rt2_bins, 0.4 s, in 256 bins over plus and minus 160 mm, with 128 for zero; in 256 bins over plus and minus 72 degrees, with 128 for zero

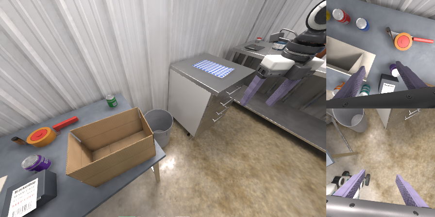R 459 -361 1083, 0 0 -100, -1 -100 0, 90. L 329 746 1064, -1 0 -100, 84 -54 0, 90. Base. Head 0 46. Camera 151 0 1364, 70 0 -72, 0 -100 0

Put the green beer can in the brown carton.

0 128 128 128 128 128 128 76 128 128 128 128 128 128 76 126 128 105 128 128
